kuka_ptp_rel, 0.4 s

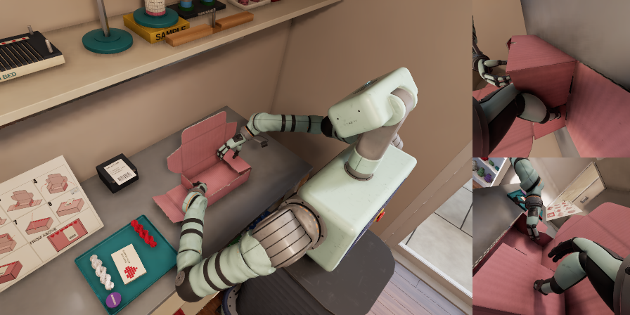R joints 45 40 -51 89 98 -50 -23, 491 -65 106, 8 23 -97, 32 92 24, 50, tips 13 10 104, 18 72 105, 3 72 105. L joints 22 36 -43 94 42 -29 -51, 498 120 27, 76 5 -65, -6 100 0, 0, tips 12 -34 105, 21 -44 105, 1 -44 106. Torso joints 322. Base. Camera -76 563 1017, 44 -52 -73, -69 -72 10

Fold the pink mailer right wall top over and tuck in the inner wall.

R: PTP_REL {A1 1.85, A2 4.12, A3 0.18, A4 4.44, A5 2.90, A6 -0.87, A7 2.40}
R: GRIP(50.8)
R: SET_thumb({thumb_x -0.2, thumb_y -1.1, thumb_z -0.2})
L: PTP_REL {A1 -0.05, A2 -0.02, A3 0.05, A4 0.09, A5 -0.07, A6 -0.08, A7 0.05}
